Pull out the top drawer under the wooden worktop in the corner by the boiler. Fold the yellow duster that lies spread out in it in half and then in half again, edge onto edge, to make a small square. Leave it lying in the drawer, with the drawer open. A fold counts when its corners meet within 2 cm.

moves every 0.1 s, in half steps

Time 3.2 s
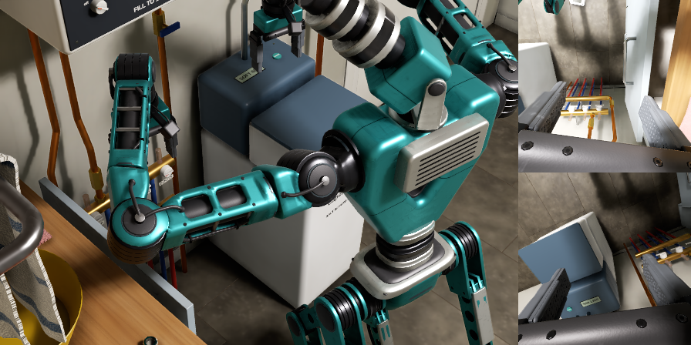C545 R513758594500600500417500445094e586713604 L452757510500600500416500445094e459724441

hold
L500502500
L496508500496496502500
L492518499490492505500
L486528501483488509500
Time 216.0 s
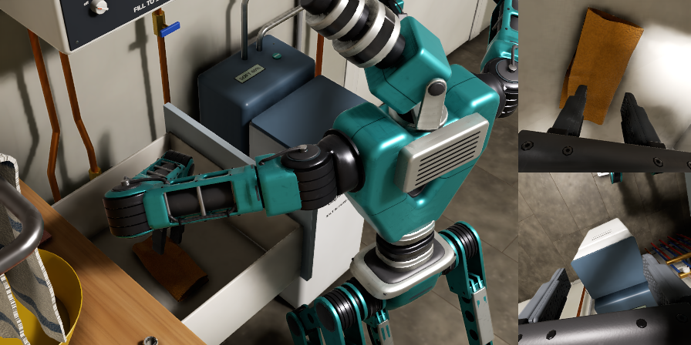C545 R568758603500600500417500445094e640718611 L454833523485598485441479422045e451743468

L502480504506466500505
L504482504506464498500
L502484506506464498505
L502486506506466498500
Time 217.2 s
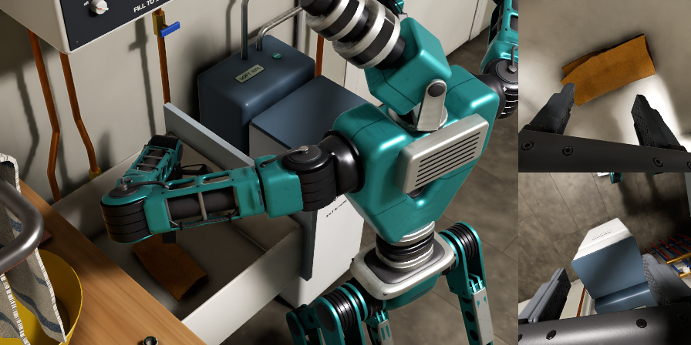C545 R568758603500600500417500445094e640718611 L455823526496600491514492401074e451740463

L502486506506466500505
L502486506506466500500
L502486506506466498505
L502486506506466498500
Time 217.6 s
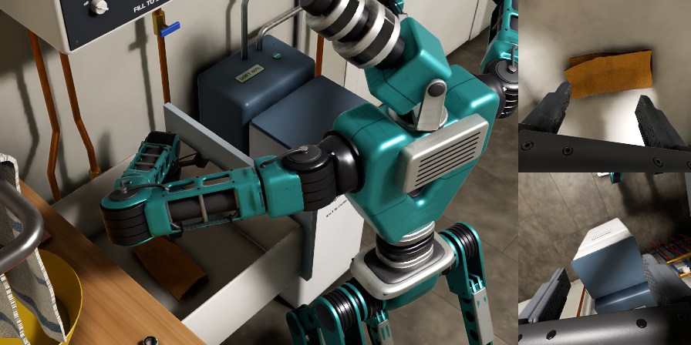C545 R568758603500600500417500445094e640718611 L455819528499600496543497410084e452739461

L502486506506468500504
L502486506506468500500
L500488504504474498500
L500492502502482498500
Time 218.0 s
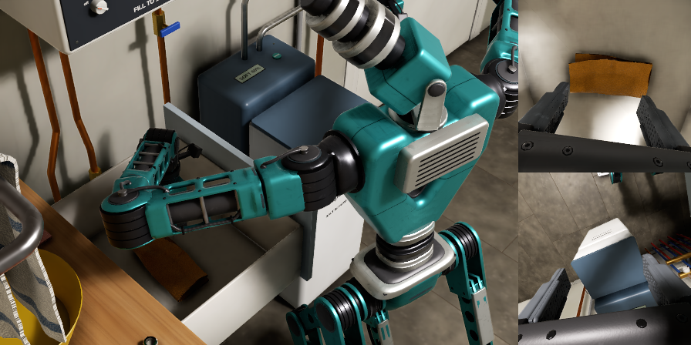C545 R568758603500600500417500445094e640718611 L456816529500600499560499420088e452738459

L500496502502490500500
hold
L500500500500500500503
hold
hold
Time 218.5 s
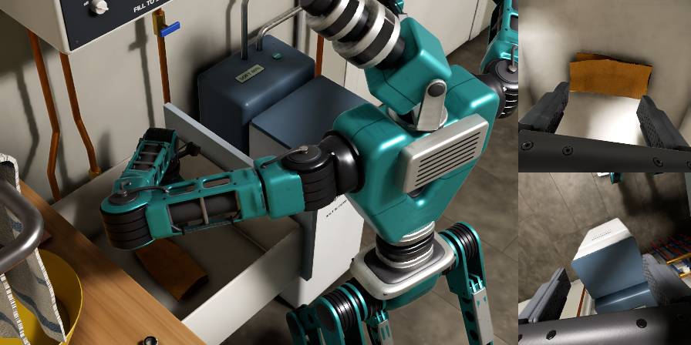C545 R568758603500600500417500445094e640718611 L456816529500600500564500423088e452738459

hold
hold
hold
L494508506500500500497
L483518511500500500496
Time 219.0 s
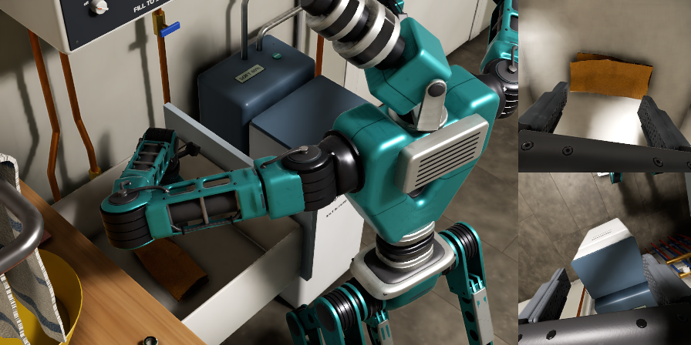C545 R568758603500600500417500445094e640718611 L455816529500600500564500423091e452739460

L471532520
L458544529500500500497
L452550533e497518546
L452546533502500502497e497514548
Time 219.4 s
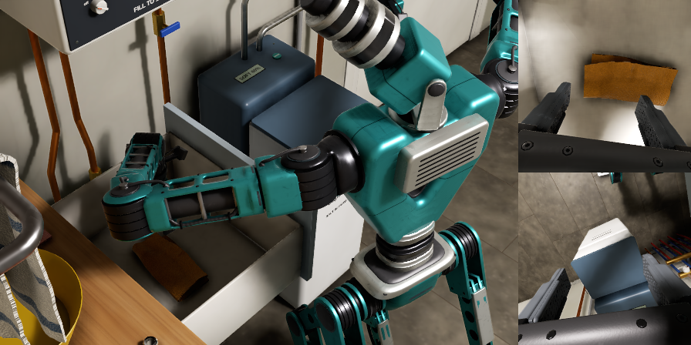C545 R568758603500600500417500445094e640718611 L446825535500600499564499423084e451742468

L464534524e500514532
L479520515e501512520
L492510505500500500500
L498502502
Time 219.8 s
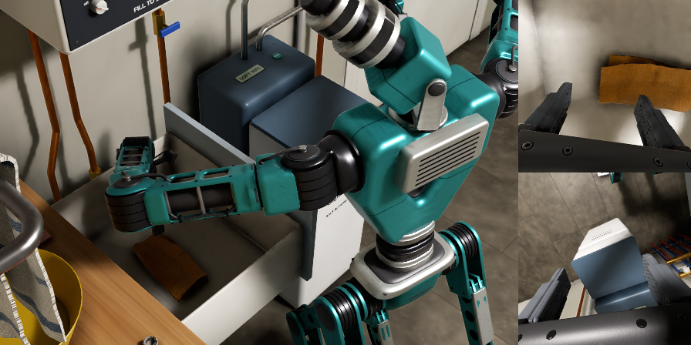C545 R568758603500600500417500445094e640718611 L441831539500600500564500423081e451745473

hold
hold
L500500500500506500497
L500502502500512500495
